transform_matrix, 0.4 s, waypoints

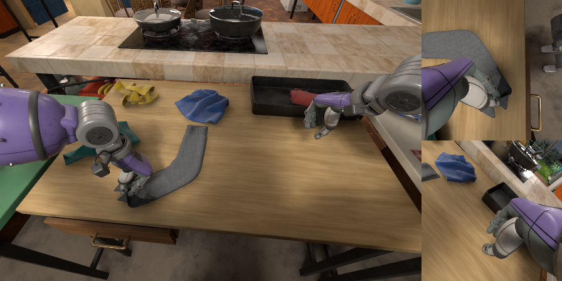R 517 -277 952, 0 0 -100, 98 20 0, 22, tips 15 28 124, 21 65 125, 4 65 125, -13 66 122. L 393 220 847, -27 48 -84, -40 73 55, 0, tips 16 -38 126, 23 -52 126, 3 -54 126, -13 -47 122. Base. Head 0 49. Camera 167 0 1304, 66 0 -75, 0 -100 0
right matrix: -0.202 0.979 -0.003 0.517 0.979 0.202 -0.005 -0.277 -0.004 -0.003 -1.000 0.952; gripper: 0.022; thumb: 0.015 0.028 0.124; index: 0.021 0.065 0.125; middle: 0.004 0.065 0.125; ring: -0.013 0.066 0.122
left matrix: -0.877 -0.401 -0.265 0.393 -0.481 0.734 0.479 0.220 0.003 0.548 -0.836 0.847; gripper: 0.000; thumb: 0.016 -0.038 0.126; index: 0.023 -0.052 0.126; middle: 0.003 -0.054 0.126; ring: -0.013 -0.047 0.122
base: 0.000 0.000 0.000
head: 0.001 0.850

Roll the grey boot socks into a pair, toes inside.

right matrix: -0.202 0.979 -0.003 0.517 0.979 0.202 -0.004 -0.277 -0.004 -0.003 -1.000 0.952; gripper: 0.024; index: 0.021 0.066 0.125; middle: 0.004 0.066 0.125
left matrix: -0.877 -0.382 -0.292 0.395 -0.481 0.697 0.532 0.214 0.000 0.607 -0.795 0.848; thumb: 0.016 -0.058 0.118; index: 0.020 -0.041 0.122; middle: 0.004 -0.047 0.123
base: 0.000 0.001 0.000
head: 0.002 0.849
